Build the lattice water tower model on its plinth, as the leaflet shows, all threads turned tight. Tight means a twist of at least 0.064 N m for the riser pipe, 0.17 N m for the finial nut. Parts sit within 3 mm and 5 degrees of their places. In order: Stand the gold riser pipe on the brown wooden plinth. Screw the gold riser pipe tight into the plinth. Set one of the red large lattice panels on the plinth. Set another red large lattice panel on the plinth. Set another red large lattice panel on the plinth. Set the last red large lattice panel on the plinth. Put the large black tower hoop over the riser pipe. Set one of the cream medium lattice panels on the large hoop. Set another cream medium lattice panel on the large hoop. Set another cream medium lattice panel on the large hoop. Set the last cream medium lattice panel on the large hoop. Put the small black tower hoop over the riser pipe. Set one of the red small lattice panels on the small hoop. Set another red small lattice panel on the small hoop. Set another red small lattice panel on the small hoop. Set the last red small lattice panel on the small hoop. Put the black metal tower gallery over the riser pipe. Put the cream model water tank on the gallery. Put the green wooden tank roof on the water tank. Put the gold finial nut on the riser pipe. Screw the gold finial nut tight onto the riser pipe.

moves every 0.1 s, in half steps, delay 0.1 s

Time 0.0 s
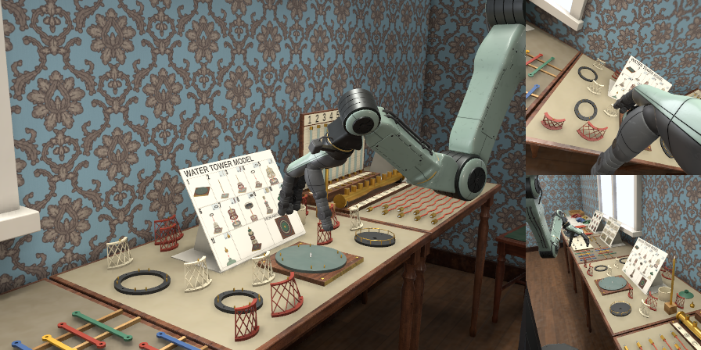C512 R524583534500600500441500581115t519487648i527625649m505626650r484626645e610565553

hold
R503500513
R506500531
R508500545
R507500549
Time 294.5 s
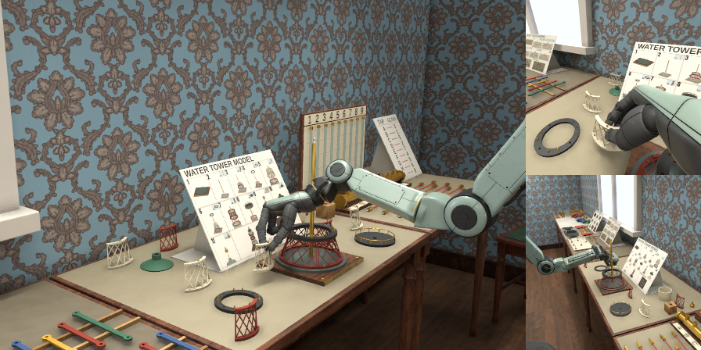C512 R506620593468584457412489545000t519546648i531563650m508562649r487552567e620586554

R503490500501514498500
R506484499498520499500
R507480501498526499500
R509476502500532497500
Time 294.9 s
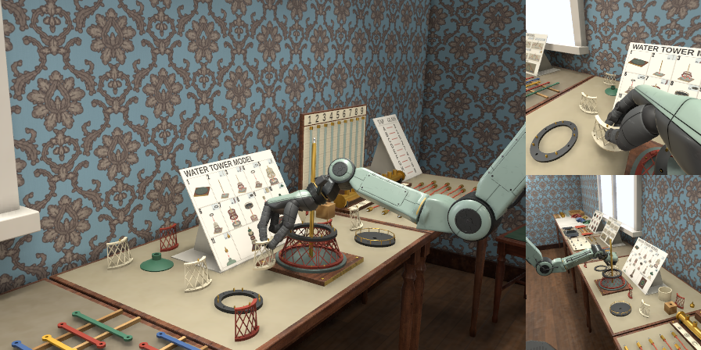C512 R507618593465585460416490554000t519546648i531563650m508562649r487552567e622588551

R512476502500536497500
R513478500500536497500
R513480500500536497500
R512480502498536499500
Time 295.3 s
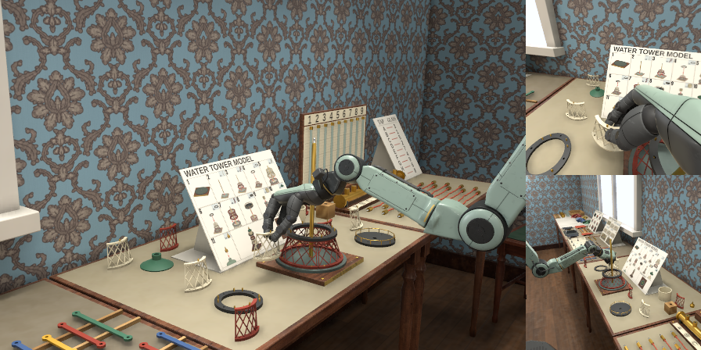C512 R509613594457585470433492574000t519546648i531563650m508562649r487552567e626591545

R513480503498536499500
R514484501500536497500
R514484501500536497500
R514482501500536497500
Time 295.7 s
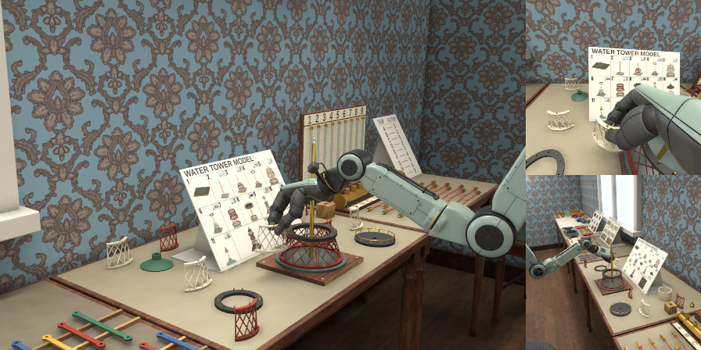C512 R512609595451585482456493590000t519546648i531563650m508562649r487552567e627593540

R514484501500536497500
R515484504498534499500
R518484507497536497500
R519484508497536497500
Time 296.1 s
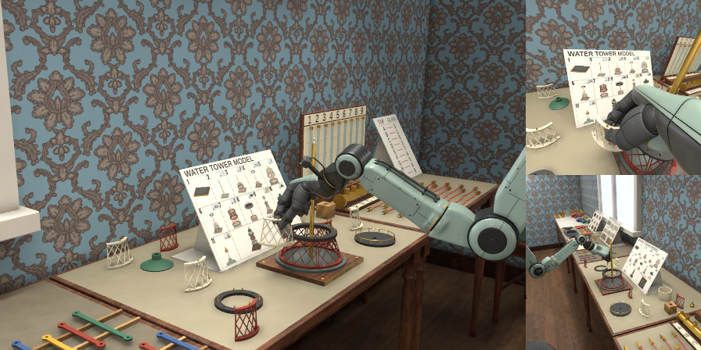C512 R515605596449586496482494598000t519546648i531563650m508562649r487552567e626593537

R519484508498536499500
R521486509498536499500
R524486509497536497500
R526486513497536497500
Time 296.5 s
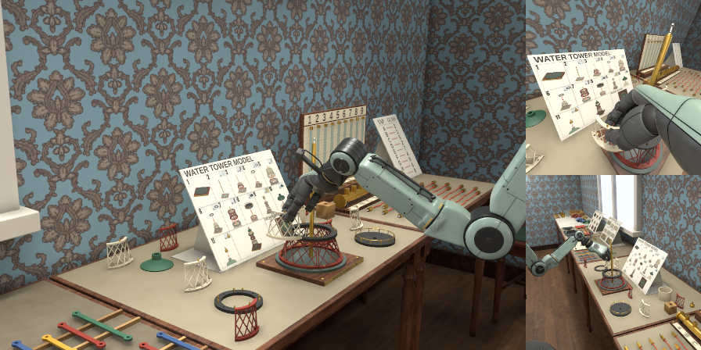C512 R520602598449586508510496599000t519546648i531563650m508562649r487552567e623592536

R524484514498536499500
R524486514498534499500
R523486513497530497500
R517490511497526497500
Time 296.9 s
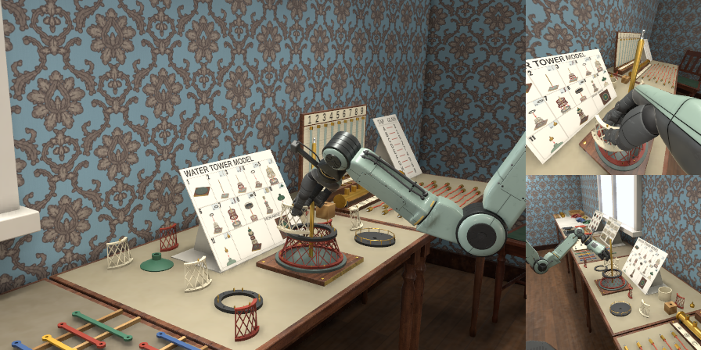C512 R526598602453586520537498593000t519546648i531563650m508562649r487552567e618590536

R511496509498520499500
R508508509
R510518510500502497500
hold
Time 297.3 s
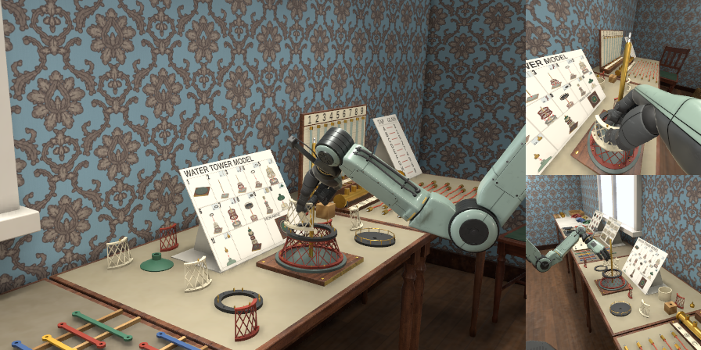C512 R529598604457586526550499587000t519546648i531563650m508562649r487552567e615588537

R502502504
hold
hold
R507502508499502502500
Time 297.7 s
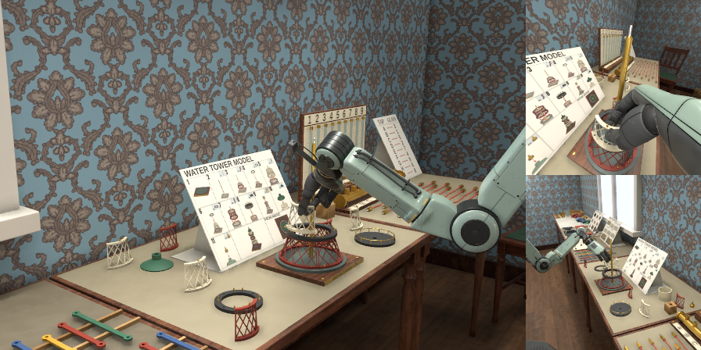C512 R530599605458587526550499587000t519546648i531563650m508562649r487552567e616589537

R512506514
R507504511
R502500504502500501500
hold
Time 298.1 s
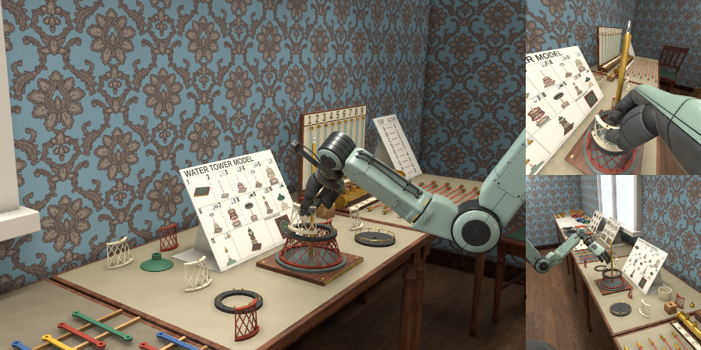C512 R531600607457587526551500586000t519546648i531563650m508562649r487552567e617589537

Rt504517494
R500500500
R500506500
R501510498498500499500
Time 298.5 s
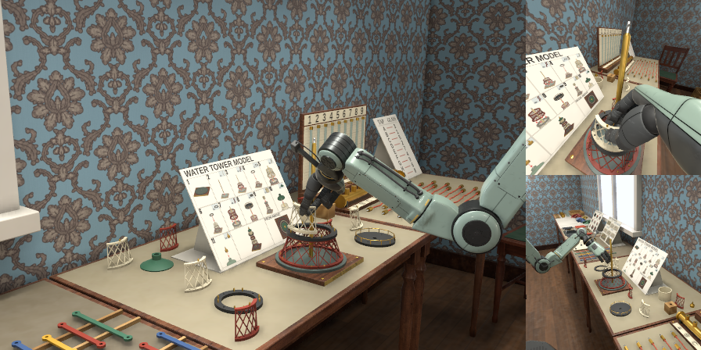C512 R531600608457586526551499586000t520546648i531563650m508562649r487552567e617589537

R501514498
R500514500
R500508500
hold
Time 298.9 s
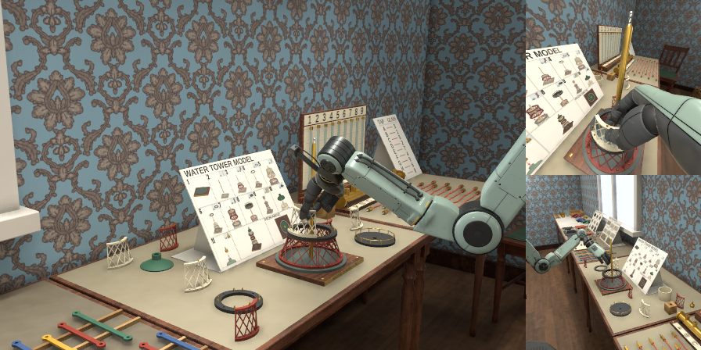C512 R531603607458587526551499586000t520546648i531563650m508562649r487552567e617590537

hold
hold
R500502500t502509498i499496499m499496498
Rt500499500i500499500m500499500
Ri500501500m500501500
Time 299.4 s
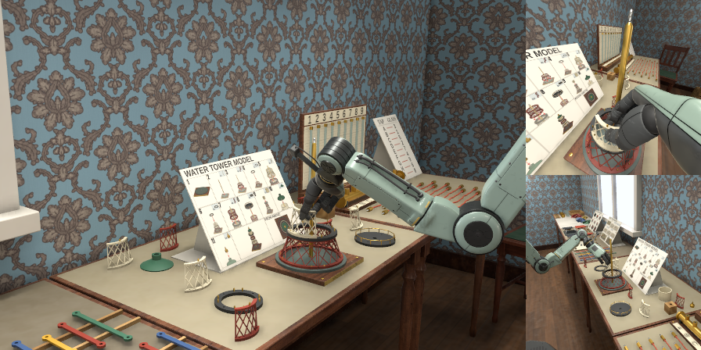C512 R531603607457587526551499586000t520546648i531564650m508562650r487552567e618590537

hold
Rt500500499i500501500m500501500
Rt500499500i500501500m500501500
Rt500495500i500506500m500505500r500500501
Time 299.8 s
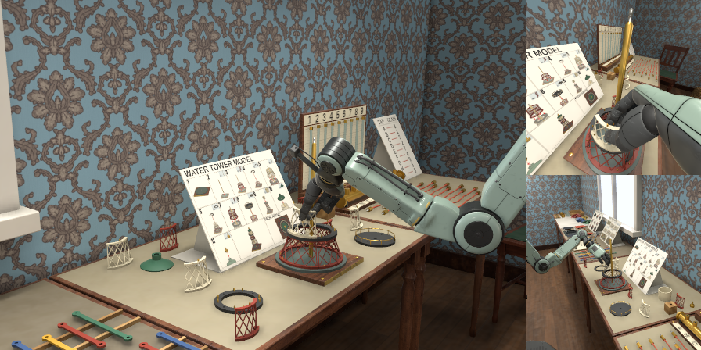C512 R531604607457587526551499586001t520544648i531565650m508564650r487552567e618590537

Rt500493500i500509499m500511499r500498505
Rt500495500i500507500r500498506
Rt500499500i500503500m500505500r500499506
Rr500499507
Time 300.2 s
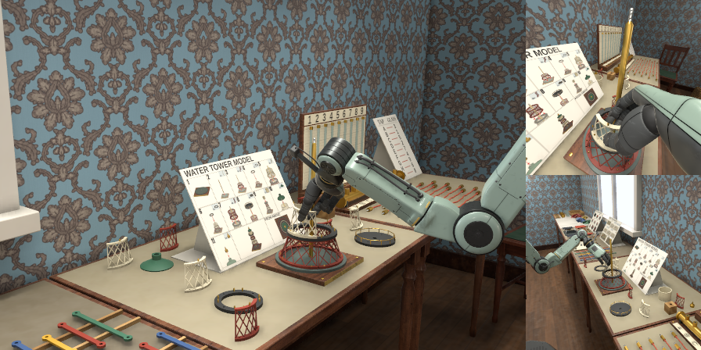C512 R531604607457587526551499586017t519538648i531573650m508574649r487550572e618590537

Rr500499506
Rm500499500r500499504
Rr500499502
hold
R501496498503500500500t500496500i500504500m500504500
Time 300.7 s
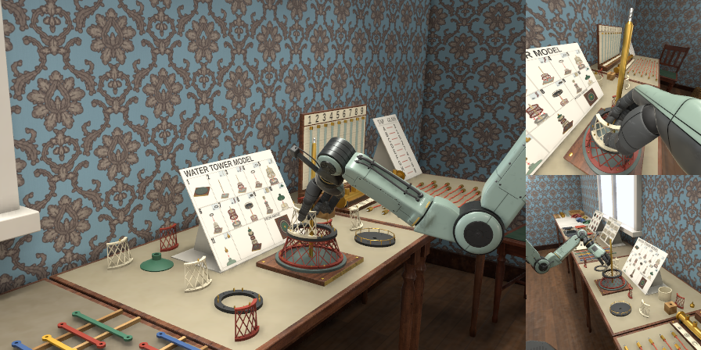C512 R531604607457587526551499586015t520539648i531573650m508573649r487548579e618590537

R501490498507502498500
R501486498510502498500
R501484498510502498500
R501482498511502496500
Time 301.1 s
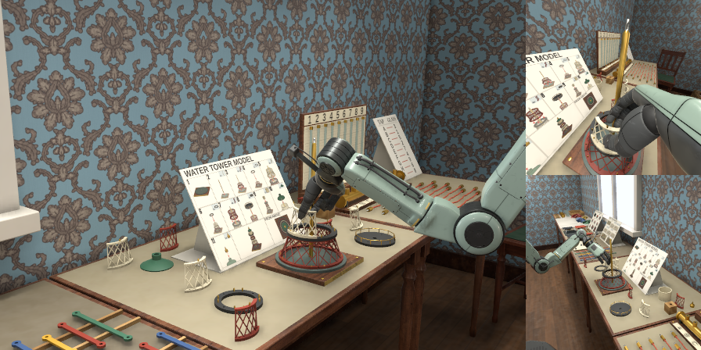C512 R531601607459586531551494586023t519535648i531577650m508577650r487548580e617590536

R496480499514504496500
R493478499517504495500
R493478499517504495500
R502480494511504496500
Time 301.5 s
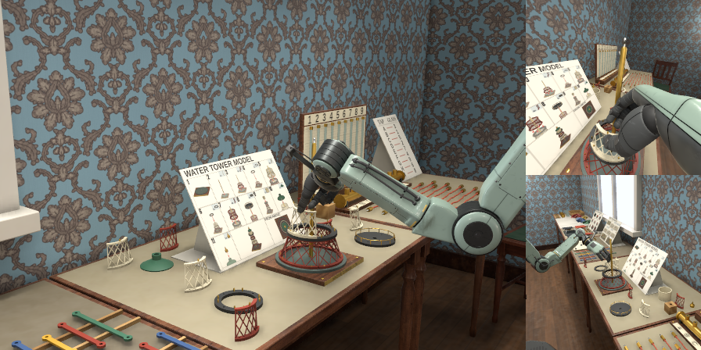C512 R531596608463583541553483583023t519535648i531577650m508577650r487548580e616589535

R518486484506504499500
R541490481503508503500
R562492483502516504500
R577496497503524505500
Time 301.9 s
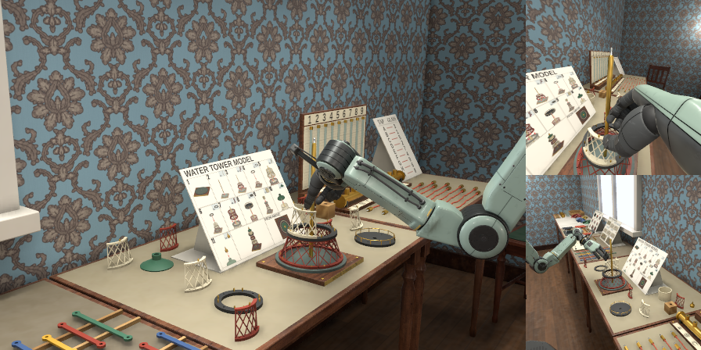C512 R535594605465582546556479580023t520535648i531577650m508577650r487548580e618590533

R586504520504532508500
R588510540504534511500
R584514555505534509500
R580518564505536509500
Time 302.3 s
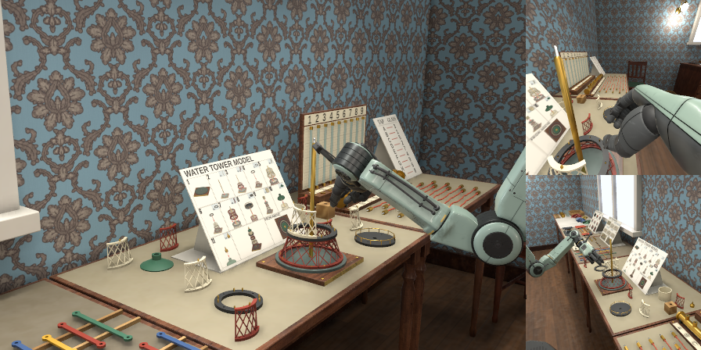C512 R556594610471577556576482563023t520535648i531577650m508577650r487548580e625594532

R576520569504536511500
R572520570504534511500
R570520572504534511500
R569520574502536510500
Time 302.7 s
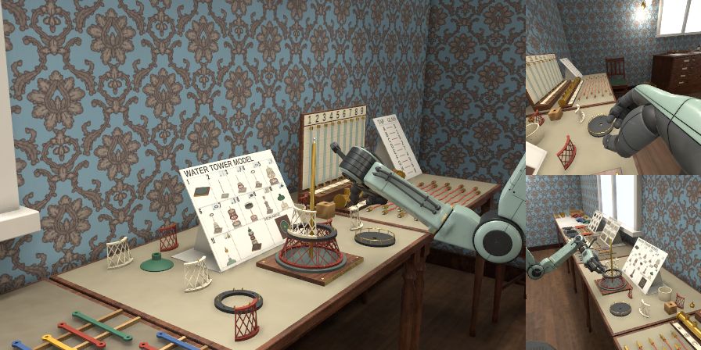C512 R571598624480574564589487543023t520535648i531577650m508577650r487548580e629594536

R568522575502536510500
R566522574504534511500
R568522572504534511500
R568522572502534510500
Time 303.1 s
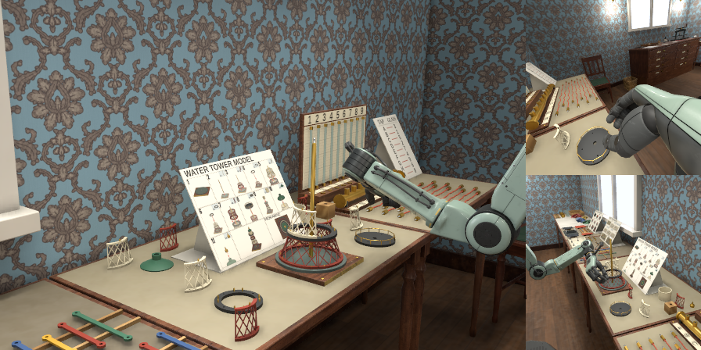C512 R589603643493571571599495515023t520535648i531577650m508577650r487548580e629593544

R568522572502536510500
R567522569502536510500
R570522566502534510500
R571520562502532510500
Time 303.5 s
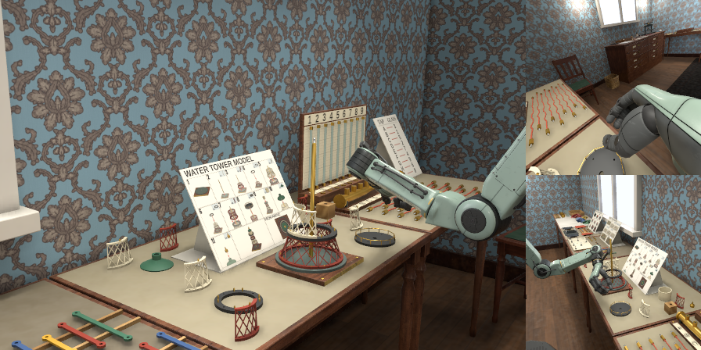C512 R605608659507569572599503487023t520535648i531577650m508577650r487548580e628589555

R569520555501532508500
R560516543501524506500
R547512530500514503500
R532506515
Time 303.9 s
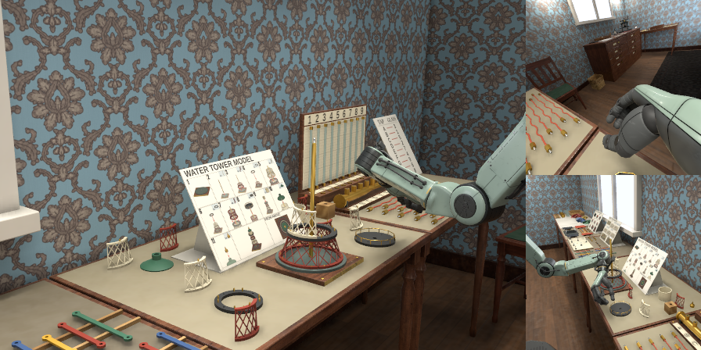C512 R620613670518569570594508467023t520535648i531577650m508577650r487548580e628584567

R513500506
R503500500500500500500
hold
hold
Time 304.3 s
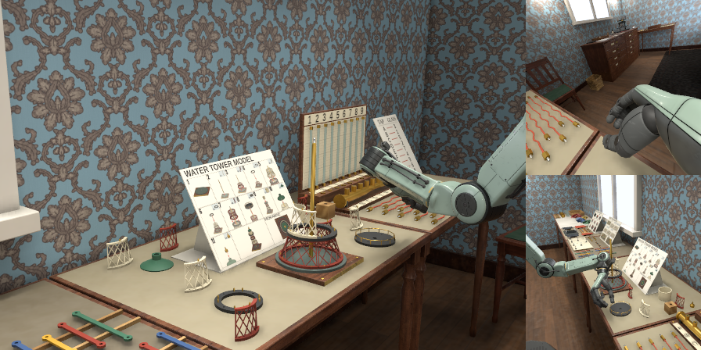C512 R623613671519569570594509466023t520535648i531577650m508577650r487548580e629584568

B503500500
B511500500
B523500500
B534500500
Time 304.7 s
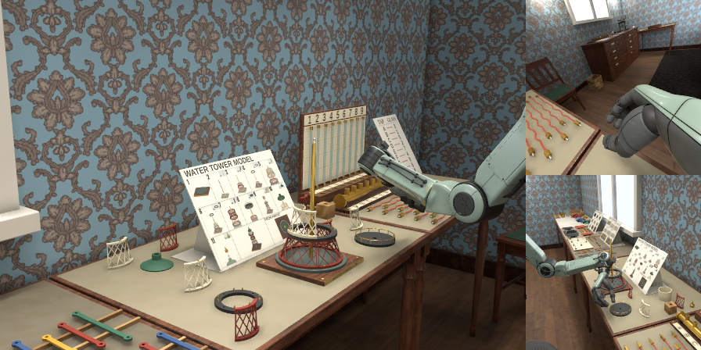C512 R621612673519569570594509466023t520535648i531577650m508577650r487548580e628584569

B543500500
B550500500
B554500500
B554500500
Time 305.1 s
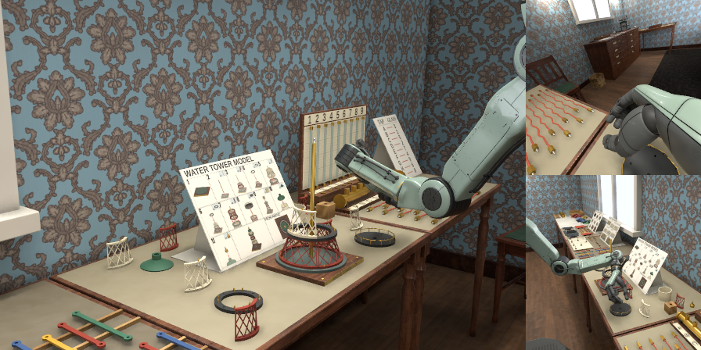C512 R604613685519569570594509466023t520535648i531577650m508577650r487548580e613584580

B551500500
B546500500
B538500500
B528500500
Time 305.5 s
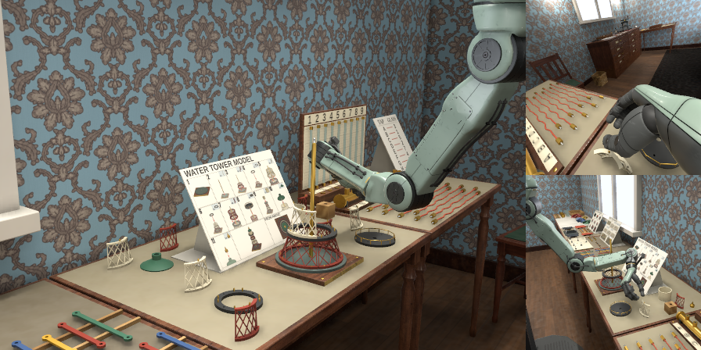C512 R587613699519569570594508466023t520535648i531577650m508577650r487548580e595584594

B516500500
hold
hold
R507512498 B500500500
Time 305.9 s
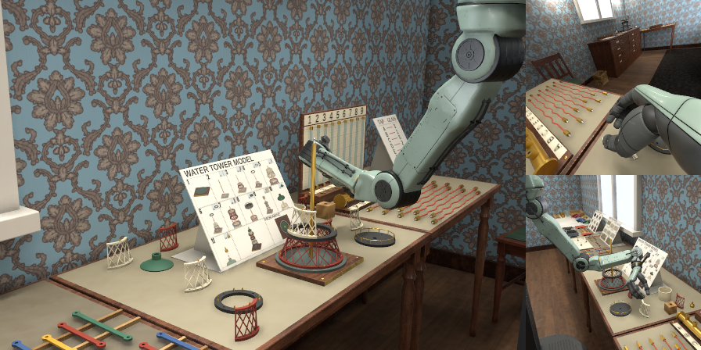C512 R582613702519569570594508466023t520535648i531577650m508577650r487548580e589584599

R507530498
R504536501500498500500
R504528501
R505514497
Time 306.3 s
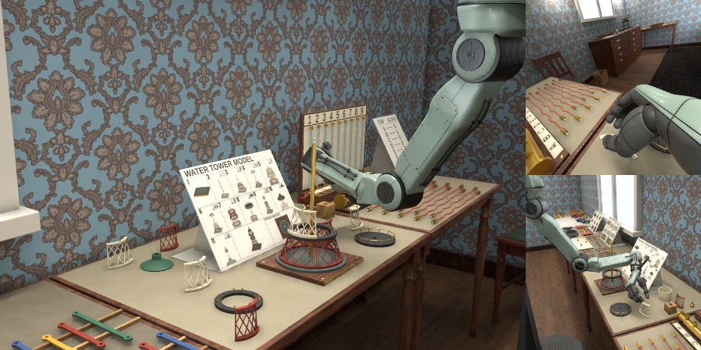C512 R583619702519569570594509467023t520535648i531577650m508577650r487548580e590585598

hold
R500500500
hold
R499502502
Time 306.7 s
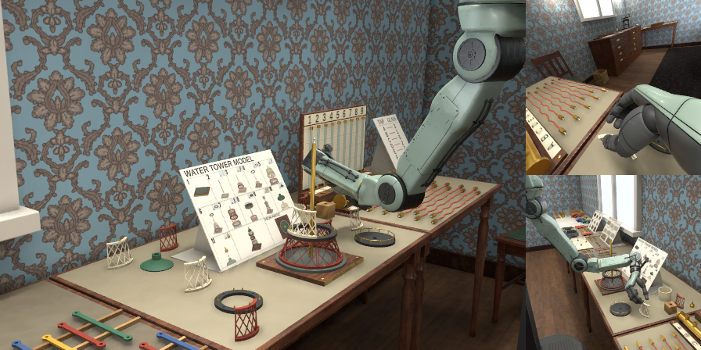C512 R584620702518569570594509467023t520535648i531577650m508577650r487548580e590585598

R500510503
R502520504
R502528507
R501528506499500502500
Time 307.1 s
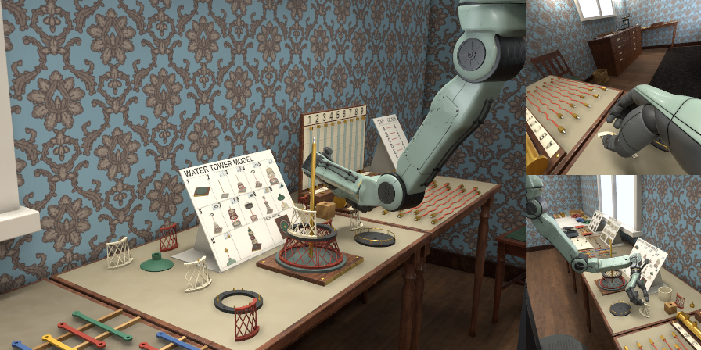C512 R584623703518569570594509467023t520535648i531577650m508577650r487548580e590585598

R501526506
R502520504500502500500
R500510503
hold
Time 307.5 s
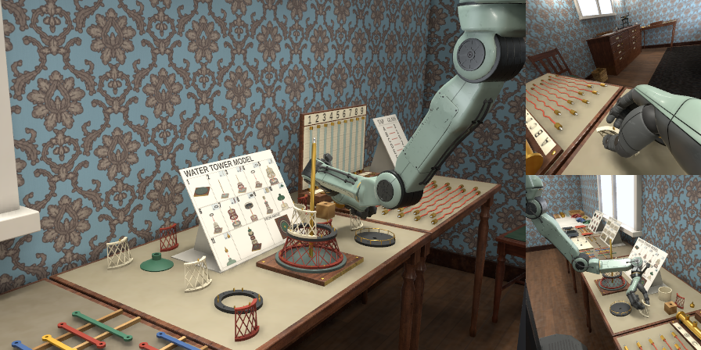C512 R584629704519569570594509466023t520535648i531577650m508577650r487548580e590584600

hold
hold
Rt500503500i500498500m500497500
Rt500504500i500496500m500496500
Rm500496500
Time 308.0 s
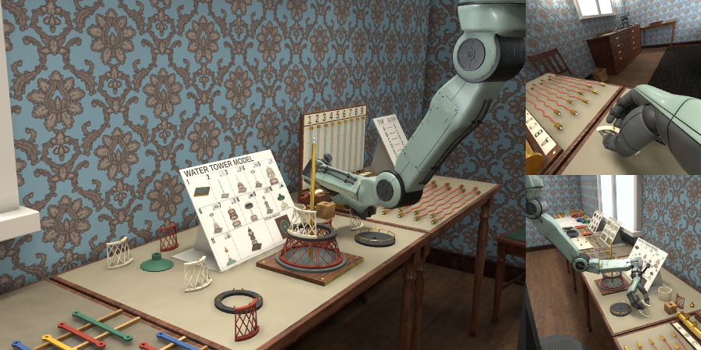C512 R584629704519569570594509466020t520536648i531576650m508576650r487548580e590584600

Rt500503500i500496500m500495500
Rt500503500i500496500m500495500
Rt500503500i500496500m500495500
Rt500503500i500496500m500495500
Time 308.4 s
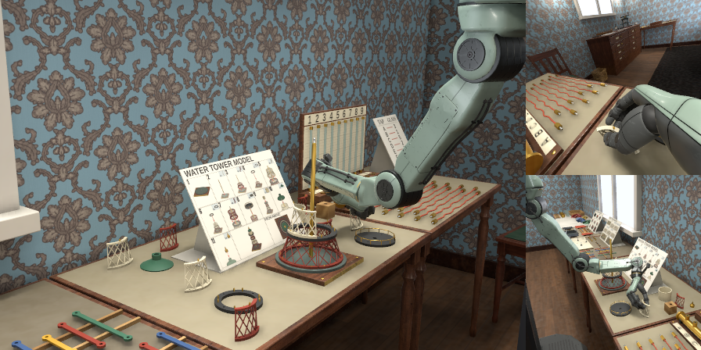C512 R584629704519569570594509466011t520540648i531571650m508570650r487548580e590584600

Rt500503500i500496500m500495500
Rt500503500i500496500m500495500
Rt500503500i500495500m500496500
Rt500499500i500495500m500501500
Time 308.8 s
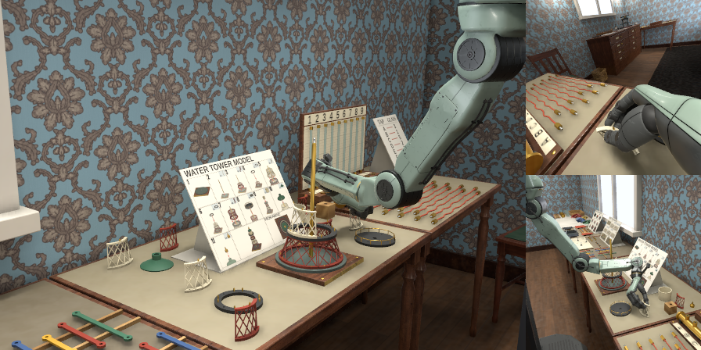C512 R584629704519569570594509466004t520543648i531567650m508565650r487548580e590584600

Rt500503499i500499499m499498498
Rt501510497i499498498m499495497r500501497
Rt502517494i498496497m499492496r500500496
Rt502517494i498494497m499491496
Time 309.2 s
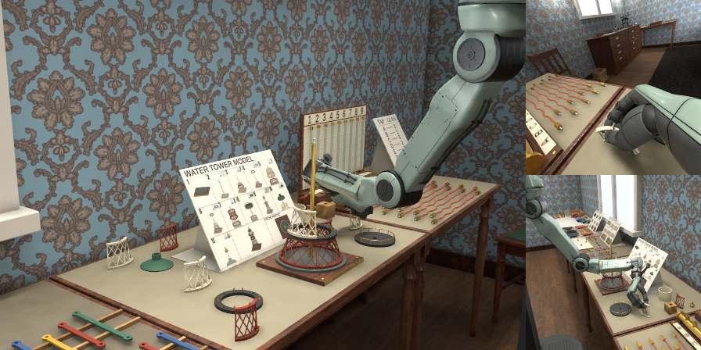C512 R584629704519569570594509466000t520545648i531564649m508564649r487549578e590584600

Rt501515495r500500497
R500492497i499493498r500500497
R498476493r500500497
R498464493m500494497r500501497
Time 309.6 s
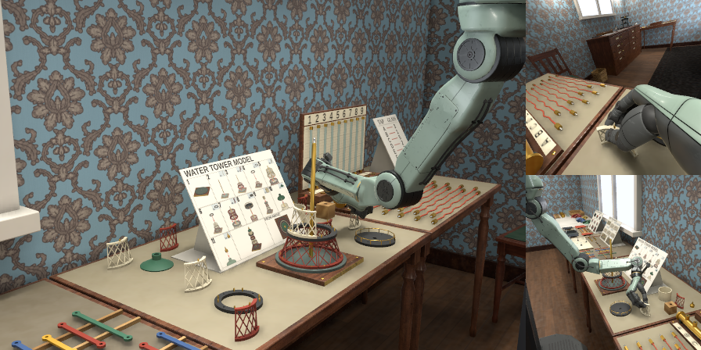C512 R584627703519569569594509466000t520547647i530565649m507561648r487549574e590584599

R498462493i498492496m500496498r500501497
R499472494t501508498i499494498m500498500r500501497
R500488497t502510497i499494498m500497499r500501497
Rt502512496i499493497m500496498
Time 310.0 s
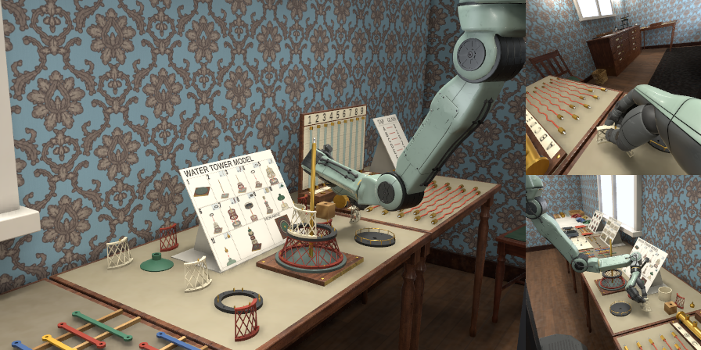C512 R584620702519569570594509466000t519547648i531565649m507561649r487550570e590585598

Rt502514495i498492497m500495497r500501498
Rr499502499
R500496500500496500500
R500490497500490500500
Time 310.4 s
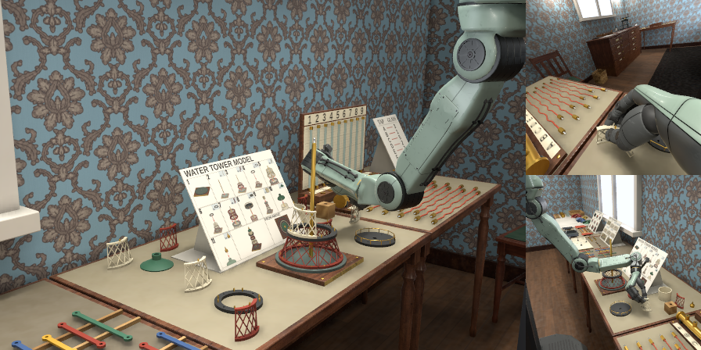C512 R583620702518569570594509466000t519547648i530565649m508561648r486552568e590585598

R498484493500482500500
R493478487501476498500
R489474481501470498500
R485474477500466497500
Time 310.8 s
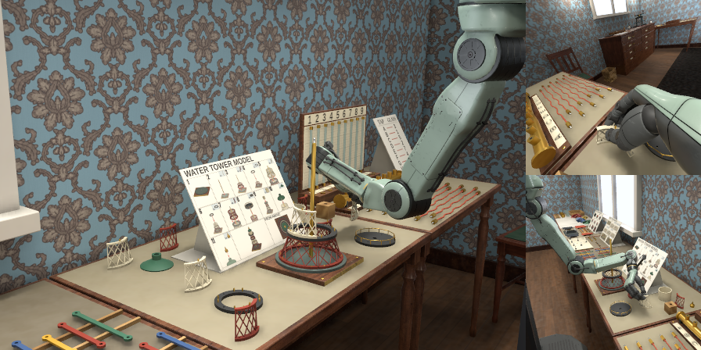C512 R582617701510569571597509478000t519547648i530565650m508561648r486552568e593588593

R483476476500464497500
R482478475503464497500
R480478474503464497500
R480480474503464497500
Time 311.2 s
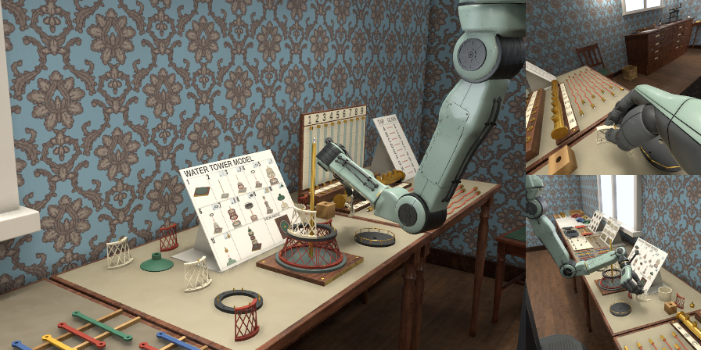C512 R577611695489569571599506509000t519547648i530565650m508561648r486552568e600594582

R480482474500466497500
R480482474500466497500
R479484472501464496500
R477486471501464496500
